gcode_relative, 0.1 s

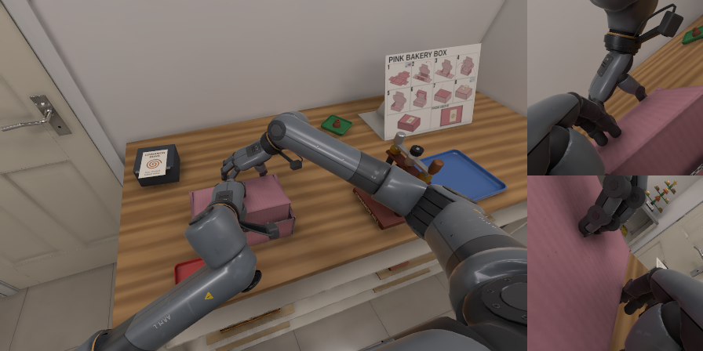R 606 -110 924, 17 9 -98, 7 99 10, 89, tips 17 -4 123, 29 102 125, 6 102 125, -17 102 121. L 469 -65 977, 24 -13 -96, -95 17 -26, 67, tips 17 -5 123, 27 -87 124, 6 -89 124, -16 -85 121. Base. Head -17 47. Camera 126 -22 1466, 65 -19 -73, -29 -96 0

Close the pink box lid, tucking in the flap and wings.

T1 G91 G1 X0.0 Y0.0 Z0.0 A0.0 B0.0 C0.0 S88.9
T2 G91 G1 X-2.6 Y-0.3 Z-1.5 A1.3 B3.7 C-0.2 S68.0
T2 M100 (thumb) 0.1 1.1 -0.1
T2 M100 (middle) 0.0 -1.0 -0.1
